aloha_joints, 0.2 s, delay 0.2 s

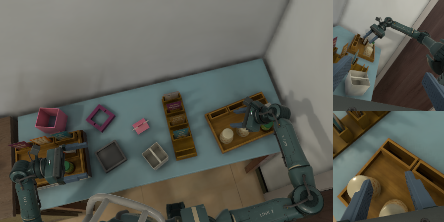R joints 91 91 -100 86 -53 66 -75, 423 -477 108, 33 52 -79, 85 -52 1, 51. L joints 23 30 0 123 -65 78 -19, 356 103 289, -3 -100 -7, -95 1 32, 110. Torso joints 397. Base. Camera 89 -195 1236, 36 -1 -93, -23 -97 -7
[0.394, 0.527, 0.003, 2.154, -1.134, 1.368, -0.331, 1.00, 1.592, 1.593, -1.753, 1.505, -0.921, 1.159, -1.301, 0.46, 0.397, 0.000, 0.000, 0.000]

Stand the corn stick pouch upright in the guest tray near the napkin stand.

[0.390, 0.528, 0.002, 2.153, -1.133, 1.367, -0.337, 1.00, 1.662, 1.275, -1.809, 1.392, -0.879, 1.189, -1.309, 0.30, 0.399, 0.000, 0.000, 0.000]
